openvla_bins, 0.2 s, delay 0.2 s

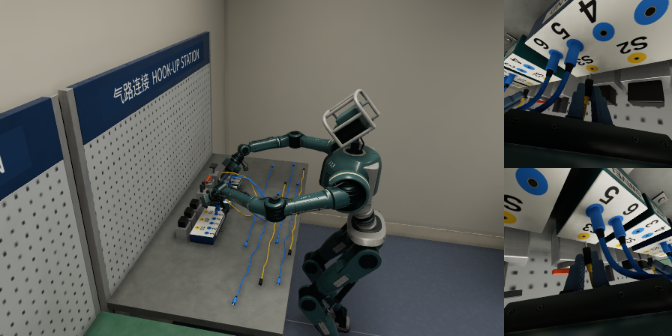R -170 65 2126, -60 80 -3, 56 40 -73, 12. L -221 177 1898, -40 38 83, -84 22 -50, 12. Base. Camera 1101, 3 -90 -44

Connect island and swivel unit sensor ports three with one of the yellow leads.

128 131 130 128 128 128 0 128 132 129 128 128 128 1 128 128 128
